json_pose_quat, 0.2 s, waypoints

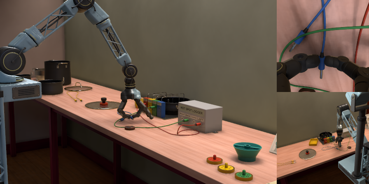R 700 -164 25, 3 -2 -100, 90 -42 4, 6, tips 0 -18 157, 30 110 168, 0 12 159, -30 110 168. Camera -657 -1929 559, 61 77 -17, 78 -62 0
{"arm": {"position": [0.700, -0.164, 0.025], "rotation": [0.017, 0.844, 0.536, 0.010], "gripper": 0.006, "thumb": [0.000, -0.018, 0.157], "index": [0.030, 0.110, 0.168], "middle": [0.000, 0.012, 0.159], "ring": [-0.030, 0.110, 0.168]}}

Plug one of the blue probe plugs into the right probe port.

{"arm": {"position": [0.700, -0.203, 0.049], "rotation": [0.016, 0.802, 0.597, 0.011], "gripper": 0.000, "thumb": [0.000, -0.010, 0.153], "index": [0.030, 0.102, 0.173], "middle": [0.000, -0.002, 0.152], "ring": [-0.030, 0.102, 0.173]}}
